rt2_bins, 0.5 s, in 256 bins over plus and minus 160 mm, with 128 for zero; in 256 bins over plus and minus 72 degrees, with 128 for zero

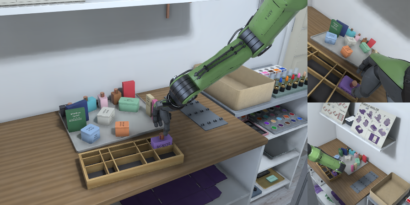R 246 -472 107, 1 0 -100, 1 -100 0, 43, tips 14 18 125, 21 77 126, 4 76 125, -10 40 66. Base. Camera 626 266 662, -37 -79 -48, -91 41 2

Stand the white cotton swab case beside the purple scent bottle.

0 128 128 128 128 128 128 140 128 128 128 128 128 128 128 128 128 128 128 128 161 127 121
